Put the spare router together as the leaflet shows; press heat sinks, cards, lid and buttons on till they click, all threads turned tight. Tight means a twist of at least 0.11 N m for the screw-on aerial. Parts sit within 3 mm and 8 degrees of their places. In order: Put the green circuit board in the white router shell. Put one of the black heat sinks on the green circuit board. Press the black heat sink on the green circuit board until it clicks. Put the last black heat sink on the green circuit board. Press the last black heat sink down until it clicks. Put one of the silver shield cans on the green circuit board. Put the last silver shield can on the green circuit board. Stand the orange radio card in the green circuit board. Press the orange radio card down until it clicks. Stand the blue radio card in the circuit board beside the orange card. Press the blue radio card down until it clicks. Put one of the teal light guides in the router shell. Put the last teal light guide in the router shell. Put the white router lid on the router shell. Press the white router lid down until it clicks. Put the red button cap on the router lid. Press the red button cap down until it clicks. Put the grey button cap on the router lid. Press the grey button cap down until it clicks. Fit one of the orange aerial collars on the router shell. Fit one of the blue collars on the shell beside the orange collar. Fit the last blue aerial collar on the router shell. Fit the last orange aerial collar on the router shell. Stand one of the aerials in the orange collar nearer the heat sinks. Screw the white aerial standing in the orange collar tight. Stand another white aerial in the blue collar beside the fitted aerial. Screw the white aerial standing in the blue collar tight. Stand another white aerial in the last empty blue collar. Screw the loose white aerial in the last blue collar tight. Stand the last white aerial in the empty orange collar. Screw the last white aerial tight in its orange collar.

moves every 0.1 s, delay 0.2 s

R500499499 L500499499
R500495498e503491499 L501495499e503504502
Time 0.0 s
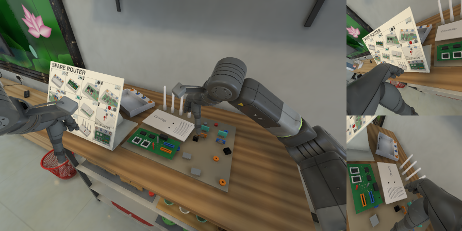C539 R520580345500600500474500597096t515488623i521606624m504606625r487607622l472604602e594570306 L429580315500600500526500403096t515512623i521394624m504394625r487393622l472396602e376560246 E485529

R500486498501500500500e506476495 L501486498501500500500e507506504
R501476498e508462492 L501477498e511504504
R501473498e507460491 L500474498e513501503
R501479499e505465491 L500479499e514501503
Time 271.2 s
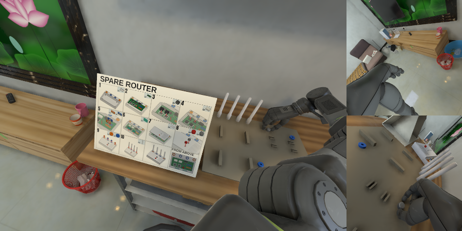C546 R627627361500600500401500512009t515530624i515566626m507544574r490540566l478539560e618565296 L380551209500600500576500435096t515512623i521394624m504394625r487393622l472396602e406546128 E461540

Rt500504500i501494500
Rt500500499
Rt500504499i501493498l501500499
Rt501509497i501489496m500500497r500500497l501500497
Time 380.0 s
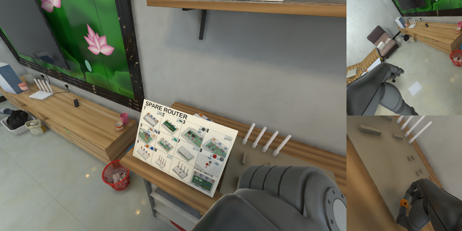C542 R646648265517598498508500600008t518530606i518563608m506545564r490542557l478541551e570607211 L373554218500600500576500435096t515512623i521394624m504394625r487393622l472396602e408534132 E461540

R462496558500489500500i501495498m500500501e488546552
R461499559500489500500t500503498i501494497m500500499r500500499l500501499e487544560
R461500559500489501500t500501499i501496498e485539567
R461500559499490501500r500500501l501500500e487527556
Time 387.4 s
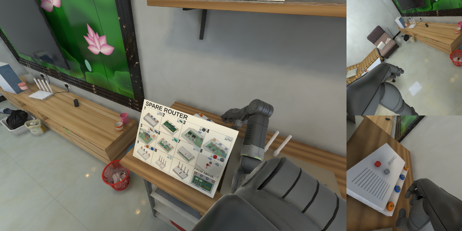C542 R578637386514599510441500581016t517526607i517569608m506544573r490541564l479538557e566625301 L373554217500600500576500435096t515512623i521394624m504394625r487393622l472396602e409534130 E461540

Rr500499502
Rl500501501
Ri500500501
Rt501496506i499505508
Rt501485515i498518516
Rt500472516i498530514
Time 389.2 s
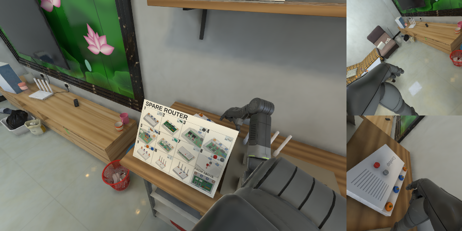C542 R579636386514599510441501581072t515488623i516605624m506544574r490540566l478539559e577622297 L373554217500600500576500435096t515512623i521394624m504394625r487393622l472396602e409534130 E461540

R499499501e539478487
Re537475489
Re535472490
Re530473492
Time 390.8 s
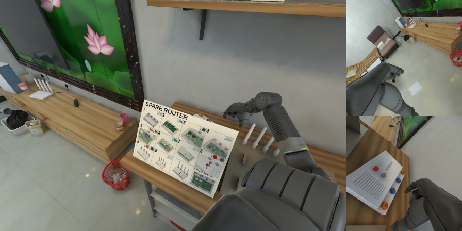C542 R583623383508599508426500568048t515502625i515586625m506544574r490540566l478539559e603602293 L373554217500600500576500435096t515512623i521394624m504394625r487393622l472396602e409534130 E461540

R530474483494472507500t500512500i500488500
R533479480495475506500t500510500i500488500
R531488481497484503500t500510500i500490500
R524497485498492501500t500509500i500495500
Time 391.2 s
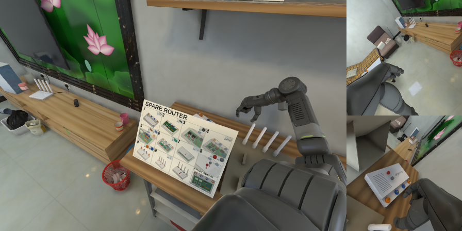C542 R595613376497600503408496538028t515515625i515572625m506544574r490540566l478539559e606592299 L373554217500600500576500435096t515512623i521394624m504394625r487393622l472396602e409534130 E461540

R513502491t500510500i500496500
Rt500500499i500497500
R500500500t500504499i501492499m500500499r500500499l501500499
Rt500504500i500499500m500500501r499500500l501500500
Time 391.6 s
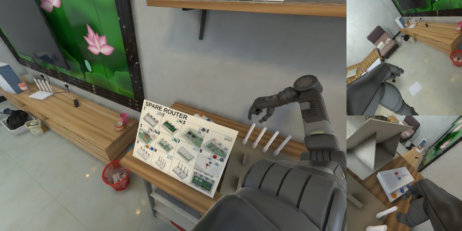C542 R600614373496600502406496534017t515523625i515567625m506544574r490540566l478539559e607591299 L373554217500600500576500435096t515512623i521394624m504394625r487393622l472396602e408534130 E461540

Rt500504499i500498499m499500500r499500500
R500504500t500502500i499504500m500500501r500500501l500500501
R500512499
R501519498500501500500t500501501
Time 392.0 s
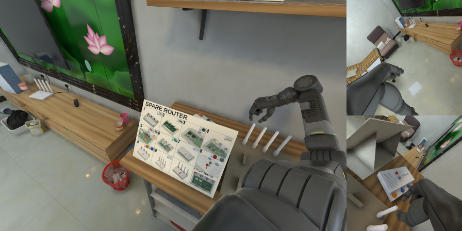C542 R600615373496600501406496535013t515526624i515565625m506544574r490540566l479539559e607591299 L373554217500600500576500435096t515512623i521394624m504394625r487393622l472396602e409534130 E461540

R501520498
R500516499
R499511500
R499506500
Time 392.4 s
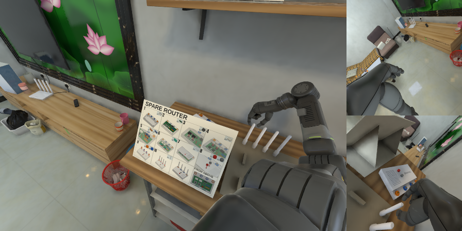C542 R601622372496600501407496535013t515527625i515566625m507544574r490540567l479539560e606594297 L373554217500600500576500435096t515512623i521394624m504394625r487393622l472396602e409534130 E461540

hold
R499500501
hold
hold
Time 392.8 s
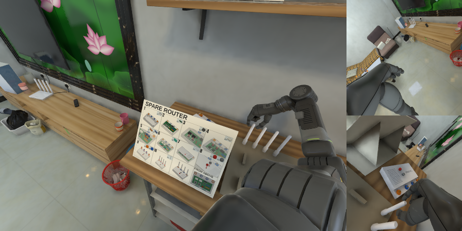C542 R601623373496600501407496535013t516527625i515567625m507544574r490540567l479539560e606594296 L373554217500600500576500435096t515512623i521394624m504394625r487393622l472396602e409534130 E461540

hold
hold
R498499500
R498498500
hold
R499499500
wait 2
Rt499506500i500497501
hold
Rt500506500i501495500
Rt500506500i501493500
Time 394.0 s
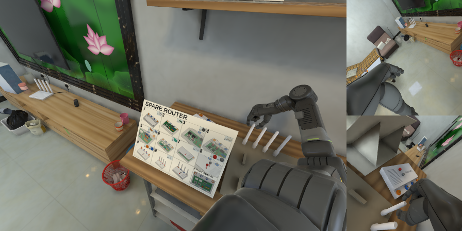C542 R601623372496600501407496535008t515531625i515565626m507544574r490540567l479539560e606595296 L373554217500600500576500435096t515512623i521394624m504394625r487393622l472396602e409534130 E461540

Rt500505500i500493500
Rt500505500i500494500
Rt500503499i500496499r500500499
Rt501508497i501492497m500500498r500500498l500500499
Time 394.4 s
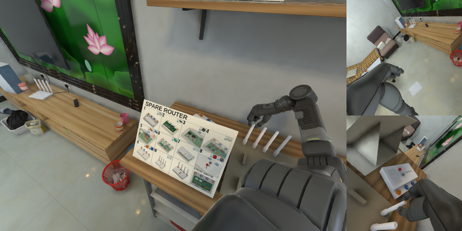C542 R601623372496600502407496535001t515535625i515559627m507544574r490540567l479539560e606595296 L373554217500600500576500435096t515512623i521394624m504394625r487393622l472396602e409534130 E461540

Rt501512495i502488495m500500497r500500497l501500497
Rt501513495m500500497r500500497
Rm500500497r500500497l501501497
Rm500500497r500500497
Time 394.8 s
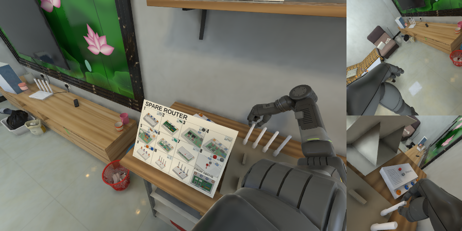C542 R601623372496600501407496535000t515536624i516558625m507544572r490540564l479539557e606595296 L373554217500600500576500435096t515512623i521394624m504394625r487393622l472396602e409534130 E461540

Rt501510497i501490497m500500497r500500497l500500498
Rt501506498i501494498m500500497r500500497l500500498
Rt501505499i501495499m500500497l500500498
R499498500r500501499l500501499
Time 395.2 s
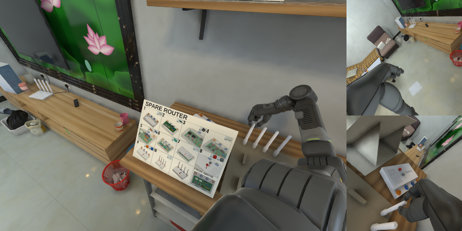C542 R601623372496600501407496535000t515536624i516559626m507544568r490540560l479540554e606595296 L373554217500600500576500435096t515512623i521394624m504394625r487393622l472396602e409534130 E461540

R499494500
R499489500r500502500
R499483501
R497479502500501500500
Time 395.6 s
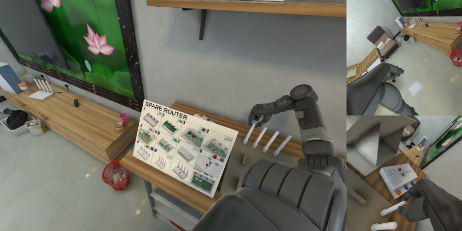C542 R601622372496600502407496535001t515536625i516559626m507544566r490541559l479541553e606594296 L373554217500600500576500435096t515512623i521394624m504394625r487393622l472396602e409534130 E461540

R490474508500505500500e503491505
R481472517499511500500e502491507
R468479530500520500500
R458490539500527500500
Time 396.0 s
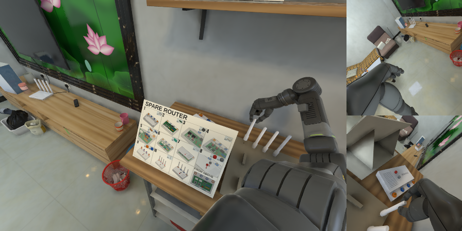C542 R598612375496600501409496541001t515536625i516559626m507544566r490542559l479541553e607591299 L373554217500600500576500435096t515512623i521394624m504394625r487393622l472396602e408534130 E461540

R452497545500530500500t501506498i501494498
R451498547501531500500t501508497i501493497
R450499547501531500500t501509497i501492497m500500499r499500499l500500499
R451498545501531500500t501510497i501491497m500501498r499501498
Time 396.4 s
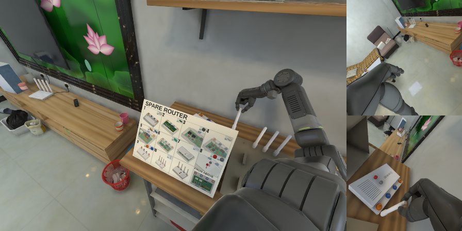C542 R579610394498600502435497576000t515536624i516559625m507544566r490542559l479541553e605590304 L373553217500600500576500435096t515512623i521394624m504394625r487393622l472396602e409534130 E461540

R455499542501528501500t501510497i501489497l500501498
R459498538502525501500t501512496i502488496m500500498r500501498e496463527
R465499532501521500500m500500498e497454525
R474499524501516500500e496457521
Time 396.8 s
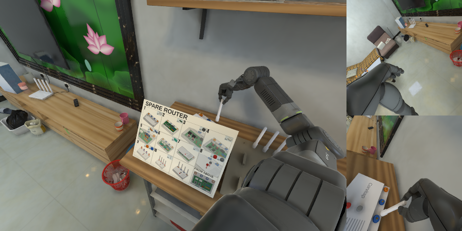C542 R564610407498600503462497593000t515536624i516558626m507545564r490543557l478542552e602580314 L373553217500600500576500435096t515512623i521394624m504394625r487393622l472396602e409534130 E461540

R482500517501512500500r500500499e494469516
R488500514501510500500e492482513
R489500513501509500500t501510497i501491497e488500513
R488499514501509500500t501506498i501494498
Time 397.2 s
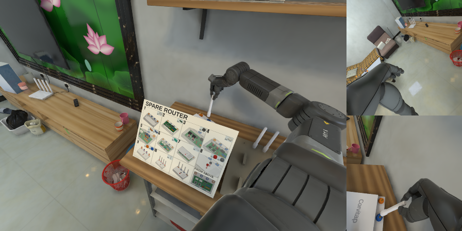C542 R556610415499600504480496598000t515536624i516558625m507545563r490543556l478542551e600566322 L373554217500600500576500435096t515512623i521394624m504394625r487393622l472396602e409534130 E461540

R486500514500509500500t501505499i501495499m500500501r500500501l500500501
R485500514500508500500m500499502r500499502l501499502e476528513
R484503514500509500500m500499503
R484506514500509500500r500499502
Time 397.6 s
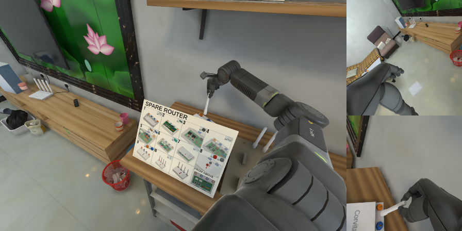C542 R550610421499600504493496600001t515536624i516559626m507544564r490542558l478541553e592575327 L373554217500600500576500435096t515512623i521394624m504394625r487393622l472396602e409534130 E461540

R489505509500507500500
R494502504
hold
hold
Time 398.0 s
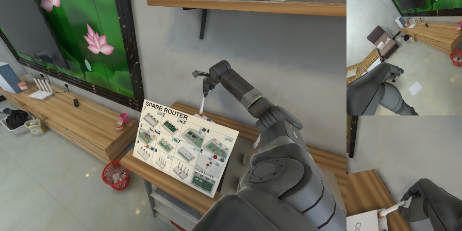C542 R547612423500600504501496600001t515536625i516559626m507544566r490541559l479541553e585580330 L373554217500600500576500435096t515512623i521394624m504394625r487393622l472396602e409534130 E461540

R500499500
hold
hold
R500499500
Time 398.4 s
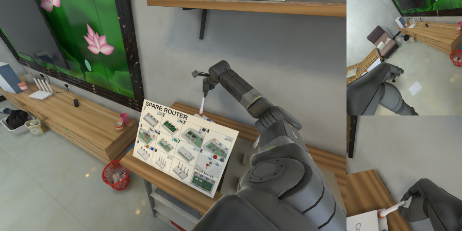C542 R547612424500600504501496600001t515536625i516559626m507544566r490541559l479541553e585580330 L373554217500600500576500435096t515512623i521394624m504394625r487393622l472396602e409534130 E461540

hold
hold
hold
R500500500501500500500
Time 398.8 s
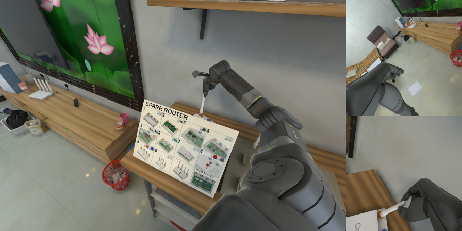C542 R547611424500600504501496600001t515536625i516559626m507544566r490541559l479541553e585580330 L373554217500600500576500435096t515512623i521394624m504394625r487393622l472396602e409534130 E461540

R501500500502499500500
R501501500
R501502499501500500500
R500502500
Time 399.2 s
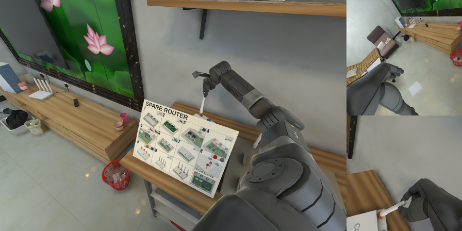C542 R547612424499600506500494600001t515536625i516559626m507544566r490541559l479541553e587580329 L373554217500600500576500435096t515512623i521394624m504394625r487393622l472396602e409534130 E461540

R499502500
hold
hold
hold
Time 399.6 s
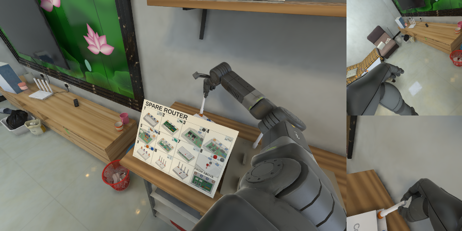C542 R547613423499600506501494600001t515536625i516559626m507544566r490541559l479541553e587580329 L373554217500600500576500435096t515512623i521394624m504394625r487393622l472396602e409534130 E461540

hold
hold
R500500500
hold
R500500500
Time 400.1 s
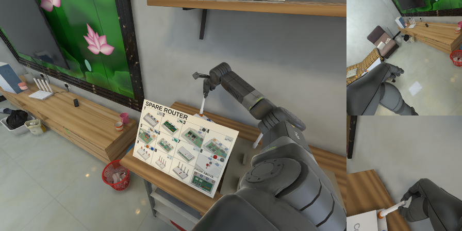C542 R548613423499600506501494600001t515536625i516559626m507544566r490541559l479541553e587580329 L373554217500600500576500435096t515512623i521394624m504394625r487393622l472396602e409534130 E461540

R500501500
R500502501
R499502501
hold
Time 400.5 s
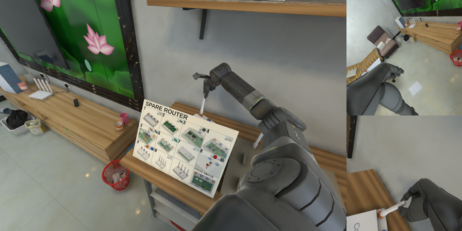C542 R548614423499600506501494600001t515536625i516559626m507544566r490541559l479541553e587580329 L373554217500600500576500435096t515512623i521394624m504394625r487393622l472396602e409534130 E461540

R499500500
hold
hold
hold
R499500500500504500500
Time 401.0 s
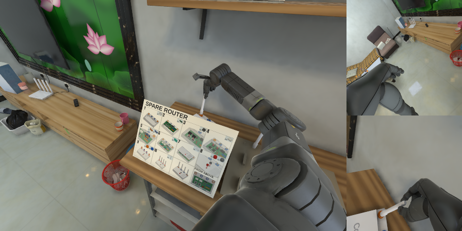C542 R548614423499600506501494600001t515536625i516559626m507544566r490541559l479541553e587580329 L373554217500600500576500435096t515512623i521394624m504394625r487393622l472396602e409534130 E461540

R499501500500508500500
R498502500500511500500
R499502500500512499500
R499502500500513499500
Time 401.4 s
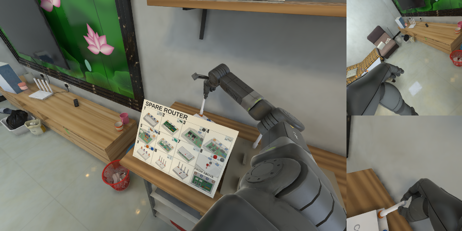C542 R548614423500600506509494599001t515536625i516559626m507544566r490541559l479541553e586581329 L373554217500600500576500435096t515512623i521394624m504394625r487393622l472396602e409534130 E461540

R499501500500512500500
R499500500500508500500
hold
hold
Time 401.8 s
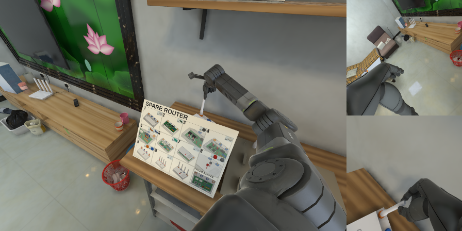C542 R548615423501600506524494597000t515536625i516559626m507544566r490541559l479541553e583583331 L373554217500600500576500435096t515512623i521394624m504394625r487393622l472396602e409534130 E461540

hold
hold
R499501500
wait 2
Rt501511497i501489497m500500501
Rt500500499i500500499m500500502r500500502l500500501
Rt500495500i501505500m500500503r500500503l500500502
Rt497495500i503504500m500500503l500499503
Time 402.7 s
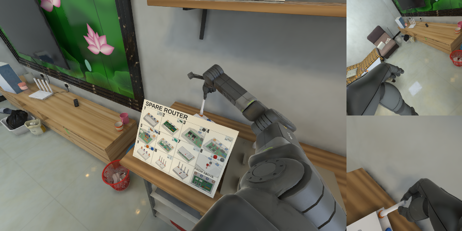C542 R548615423501600506525494597000t515537624i516559626m507544566r490541559l479541553e583583331 L373554217500600500576500435096t515512623i521394624m504394625r487393622l472396602e409534130 E461540

Rt493498500i507501500r500500502
Rt490503500i510497500m500500502r500499502
Rt491506500i509495500l501500501
Rt496507500i503494500m500500502r500500502l501500501
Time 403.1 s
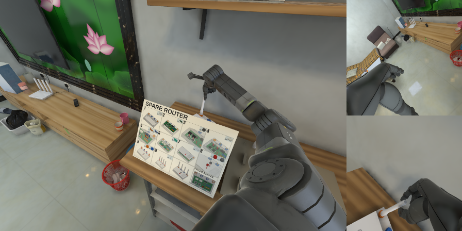C542 R548615423501600506525494597005t508533624i523561626m507544570r490541563l478540556e583583331 L373554217500600500576500435096t515512623i521394624m504394625r487393622l472396602e409534130 E461540

Rt504509499i497491498
Rt510511499i494488497l500500501
Rt512507499i495491497m500500501r500500501
hold
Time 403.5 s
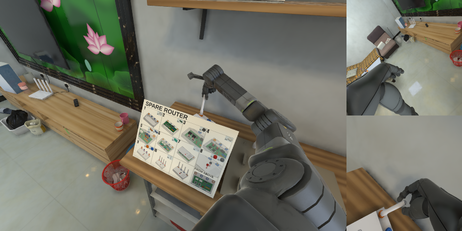C542 R548615423501600506525494597000t506541624i526555626m507544572r490541564l479540557e583583331 L373554217500600500576500435096t515512623i521394624m504394625r487393622l472396602e409534130 E461540

hold
Rt509507498i496491496
Rt509508497i496490496
Rt510509497i496489496l500500501
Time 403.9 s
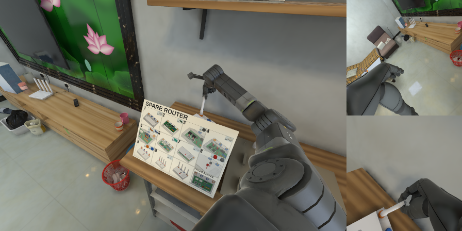C542 R548615423501600506525494597000t509540625i523557626m507544572r490541565l479540558e583583331 L373554217500600500576500435096t515512623i521394624m504394625r487393622l472396602e409534130 E461540

Rt510510496i497489496
Ri498488496m500500501
hold
Rt504498500i498501500r500500501l501500500
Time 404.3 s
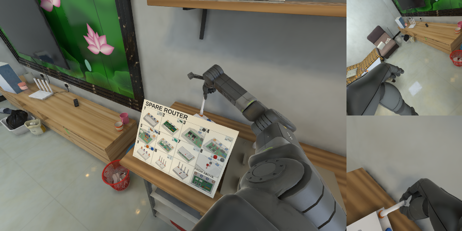C542 R548615423501600506525494597000t512538624i518558626m507544572r490541565l478540559e583583331 L373554217500600500576500435096t515512623i521394624m504394625r487393622l472396602e409534130 E461540

Rt504496500i499503500
Rt503494500i499505500
Rt500496500
Rt494498500i505502500
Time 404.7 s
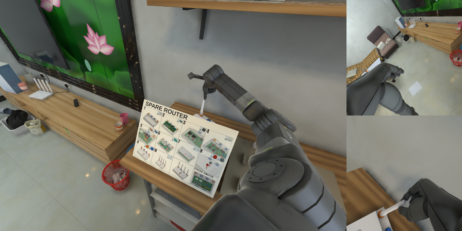C542 R548615423501600506525494597002t516535625i516560626m507544573r490541566l479540559e583583331 L373554217500600500576500435096t515512623i521394624m504394625r487393622l472396602e409534130 E461540

Rt489502500i509498500
Rt488506500i511495500
Rt493507500i507494499
Rt501509499i501492498
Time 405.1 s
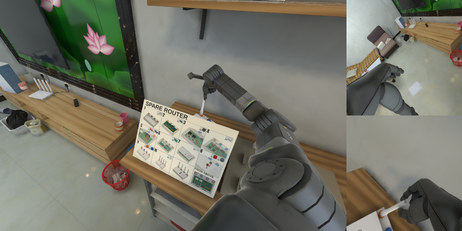C542 R548615423501600506525494597005t508533625i522562626m507544573r490541566l479540559e583583331 L373554217500600500576500435096t515512623i521394624m504394625r487393622l472396602e409534130 E461540

Rt508511498i496489497
Rt510511498i494488497
Rt509505500i495491498
Rt509505499i496492497
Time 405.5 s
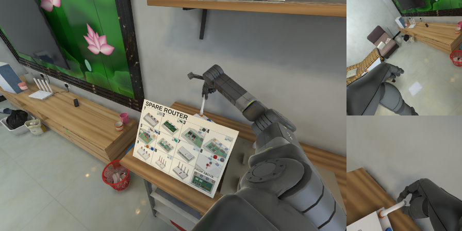C542 R548615423501600506525494597000t507542624i526555626m507544573r490541566l479540559e583583331 L373554217500600500576500435096t515512623i521394624m504394625r487393622l472396602e409534130 E461540

Rt510506498
Rt510507497i497491496
Rt510508497i496490496
Rt510509497
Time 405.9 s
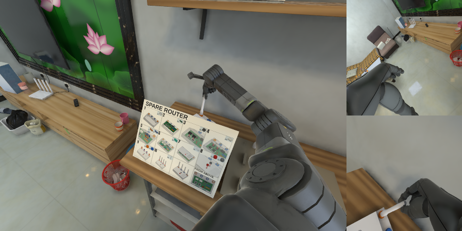C542 R548615423501600506525494597000t509540624i523557626m507544573r490541566l479540559e583583331 L373554217500600500576500435096t515512623i521394624m504394625r487393622l472396602e409534130 E461540

Rt510510496i497488495
hold
Rt508512496i499488496
Rt504497500i499502500
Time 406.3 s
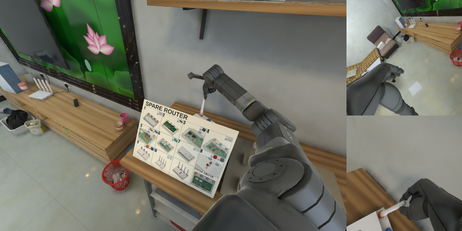C542 R548615423501600506525494597000t512538624i518558626m507544573r490541566l479540559e583583330 L373554217500600500576500435096t515512623i521394624m504394625r487393622l472396602e409534130 E461540

Rt503494500i499505500
Rt502494500i499505500
Rt497497500i503503500
Rt491501500i508500500
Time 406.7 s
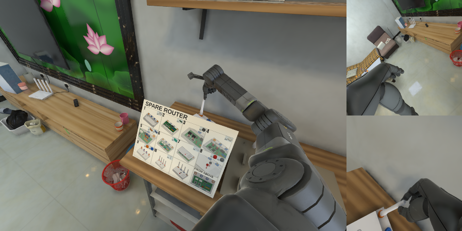C542 R548615423501600506525494597004t516534624i516561626m507544573r490541566l479540559e583583331 L373554217500600500576500435096t515512623i521394624m504394625r487393622l472396602e409534130 E461540

Rt488505500i511496500
Rt489506500i509495500
Rt497507500i503493499
Rt505510499i497490498
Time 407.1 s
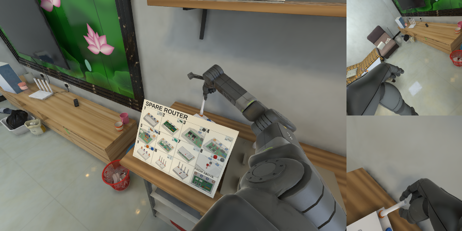C542 R548615423501600506525494597001t504535625i526559626m507544573r490541566l479540559e583583331 L373554217500600500576500435096t515512623i521394624m504394625r487393622l472396602e409534130 E461540

Rt510512498i494488496
Rt511507499i495491497
hold
Ri497492497
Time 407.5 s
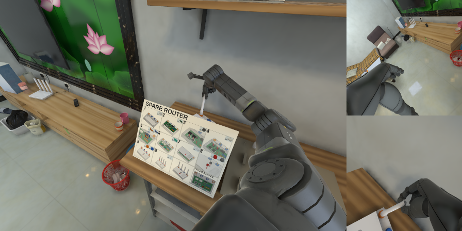C542 R548615423501600506525494597000t507542624i524555626m507544573r490541566l479540559e583583331 L373554217500600500576500435096t515512623i521394624m504394625r487393622l472396602e409534130 E461540

Rt510507498i497491497
Rt510508497i496490496
Rt510509496
Ri497488495
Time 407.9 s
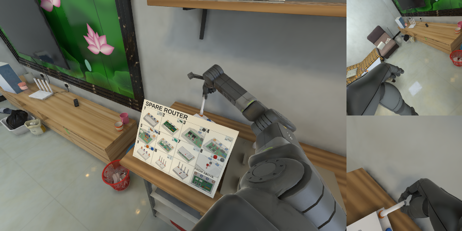C542 R548615423501600506525494597000t509540625i522557626m507544573r490541566l479540559e583583331 L373554217500600500576500435096t515512623i521394624m504394625r487393622l472396602e409534130 E461540

Rt509511496i498488496
hold
Rt505498500i498501500
Rt504495500i498504500
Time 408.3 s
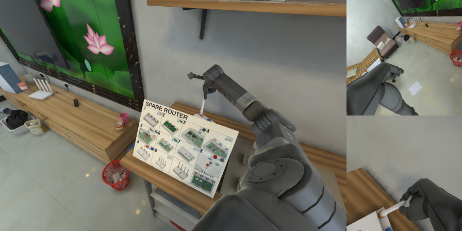C542 R548615423501600506525494597000t513538624i517558626m507544573r490541566l479540559e583583331 L373554217500600500576500435096t515512623i521394624m504394625r487393622l472396602e409534130 E461540

Rt503494500i498505500
Rt499496500i500504500
Rt493499500i506501500
Rt488503500i510497500
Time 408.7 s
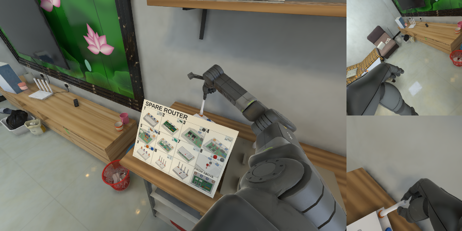C542 R548615423501600506525494597006t516532625i515563626m507544573r490541566l479540559e583583331 L373554217500600500576500435096t515512623i521394624m504394625r487393622l472396602e409534130 E461540

Rt488506500i511494500
Rt494507500i506494499
Rt503509499i500492498
Rt509512499i495489497
